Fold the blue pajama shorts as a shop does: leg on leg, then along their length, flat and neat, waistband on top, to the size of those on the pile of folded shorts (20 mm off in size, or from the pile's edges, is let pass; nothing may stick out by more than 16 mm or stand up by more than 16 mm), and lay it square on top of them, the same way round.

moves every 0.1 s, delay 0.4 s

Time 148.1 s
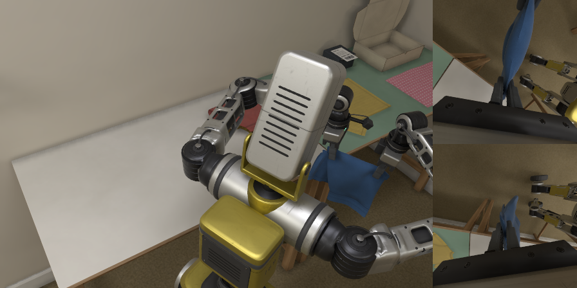C542 R638721461489599507447500415008e660686390 L609721480511599494446501416009e538682512

B500500457
B500500461
L499500501 B500500466
B500500472
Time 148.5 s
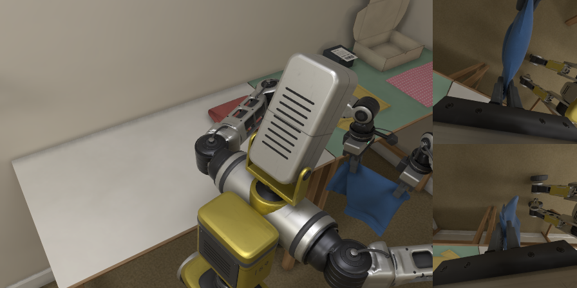C542 R647721443491599509433500426008e657686369 L621721466510599492432501426009e557682510

B500500477
B500500482
R500500501 B500500488
B500500493
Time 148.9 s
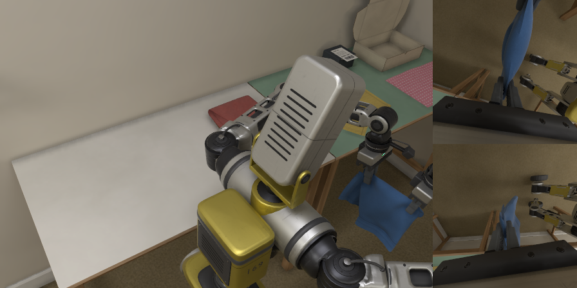C542 R651721429492599510424500435008e652686354 L629721455509599491424501435009e570682507

L499500501499500500500 B502500497
B510500500
L500500501500500500500 B523500501
L502500501 B536500500
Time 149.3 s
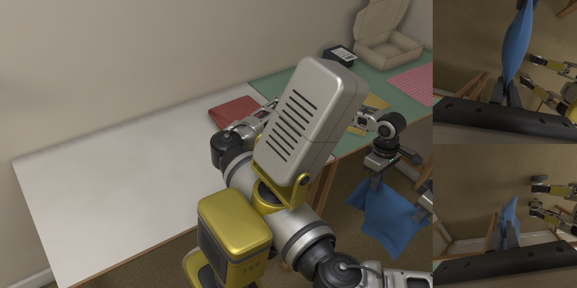C542 R652721423492599511420500439008e649686348 L632721450508599490420501440009e576682505

B547500500
R501500500 B555500500
B559500500
B561500500
